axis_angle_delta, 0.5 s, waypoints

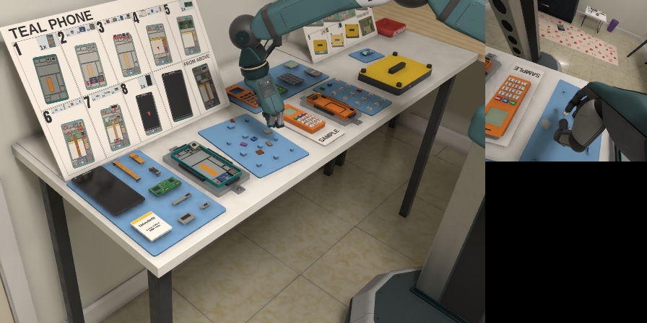R 332 -507 866, -34 -34 -88, 18 89 -42, 8, tips 17 31 106, 18 63 107, 6 43 74. Base. Camera 1180 196 1507, -60 -55 -58, -71 70 7

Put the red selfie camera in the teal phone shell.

position: 0.1 -3.2 0.1; rotation: -0.47 -0.10 -0.88 32.7; gripper: 0.8; thumb: 0.0 0.0 0.0; index: 0.0 -0.1 -0.1; middle: 0.0 0.0 0.0
